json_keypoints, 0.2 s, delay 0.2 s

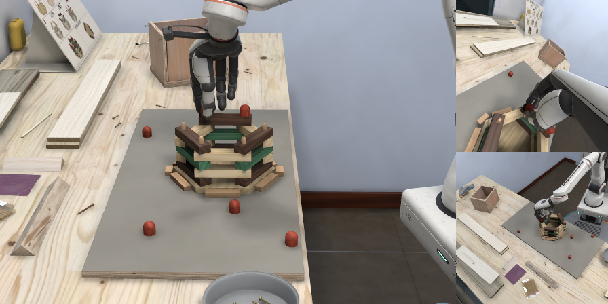R 578 -278 140, 0 0 -100, 1 -100 0, 16, tips 22 47 176, 30 84 178, 5 83 177, -18 80 173, -39 83 155. Base. Camera 829 1246 736, -18 -89 -42, -98 20 -1
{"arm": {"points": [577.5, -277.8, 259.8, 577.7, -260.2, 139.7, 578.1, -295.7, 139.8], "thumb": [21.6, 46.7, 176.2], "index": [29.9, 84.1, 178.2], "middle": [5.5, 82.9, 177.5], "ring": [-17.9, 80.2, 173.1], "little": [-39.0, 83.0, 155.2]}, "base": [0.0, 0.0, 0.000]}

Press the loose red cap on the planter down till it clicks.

{"arm": {"points": [577.6, -277.3, 265.2, 577.9, -267.3, 145.2, 578.1, -287.8, 145.3], "thumb": [22.5, 59.2, 172.6], "index": [29.7, 75.8, 175.3], "middle": [5.5, 80.9, 176.1], "ring": [-17.9, 79.1, 173.0], "little": [-38.9, 81.8, 155.1]}, "base": [0.0, -0.1, 0.000]}
